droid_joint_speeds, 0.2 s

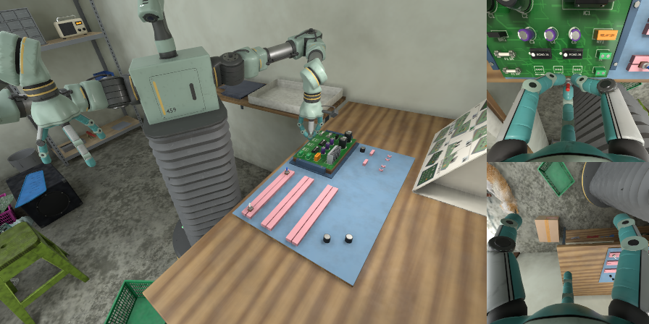R joints 111 58 -75 122 -119 144 103, 354 -281 318, 0 0 -100, 0 100 0, 142, tips 0 -82 147, 71 41 147, -71 41 147. L joints 70 104 -80 135 -122 96 -24, 236 459 99, 0 0 -100, 89 -45 0, 10, tips 0 14 146, 11 -6 146, -11 -6 146. Torso joints 335. Base. Camera 996 19 624, -79 16 -59, 28 95 -12

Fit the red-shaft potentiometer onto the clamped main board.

[-0.03, 0.00, 0.00, 0.01, 0.00, -0.02, 0.02, 0.00, 0.000, 0.000, 0.000, 0.000, 0.000, 0.000, 0.000, 0.000, 0.000, 0.14, 0.34, -0.38, -0.24, 0.05, -0.26, -0.48, 1.00, 0.000, 0.000, 0.000, 0.000, 0.000, 0.000, 0.000, 0.000, 0.000, 0.009, 0.000, 0.000, 0.00]
